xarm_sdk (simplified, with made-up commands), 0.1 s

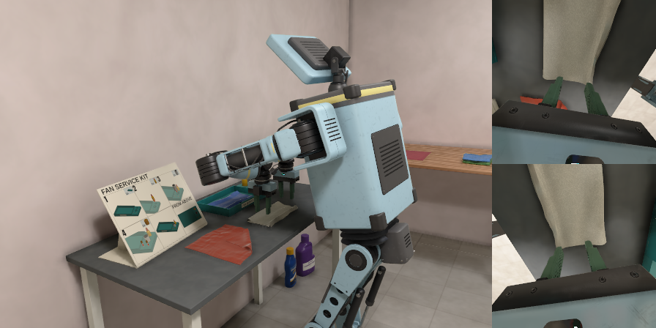R 358 -121 63, 0 -1 -100, 100 9 0, 42. L 338 84 61, 0 1 -100, -100 -8 0, 43. Base. Camera -615 1290 635, 63 -74 -24, -77 -64 -4
right.set_servo_cartesian([358.3, -121.3, 62.8, -179.8, 0.8, 95.4])
right.set_gripper_position(325)
left.set_servo_cartesian([337.7, 84.4, 61.0, -180.0, 0.7, -85.3])
left.set_gripper_position(328)
base.move(0.0, 0.0, 0.0)

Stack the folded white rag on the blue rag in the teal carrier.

right.set_servo_cartesian([401.3, -116.3, 64.8, -179.8, 0.8, 95.4])
left.set_servo_cartesian([380.7, 86.3, 63.0, -180.1, 0.6, -85.2])
base.move(0.2, 0.0, 0.0)
